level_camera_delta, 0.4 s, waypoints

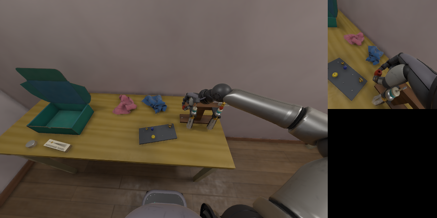R 107 426 382, -39 91 -11, -28 0 96, 7, tips 13 25 104, 13 52 105, 6 38 53, -8 36 46. Base. Camera 694, 0 76 65, 100 0 0

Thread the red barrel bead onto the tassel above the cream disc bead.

R584459530500494500493t501509497i501491497m500499501r500500500 B500500500
